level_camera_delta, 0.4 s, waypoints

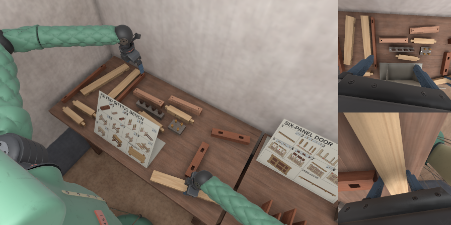R 89 1157 289, -29 95 10, -32 0 -95, 58. L -191 811 841, 10 99 10, 70 0 -71, 110. Base. Camera 1193, -1 83 55, 100 1 0

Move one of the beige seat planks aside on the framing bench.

R500504499500501500490 L500500500
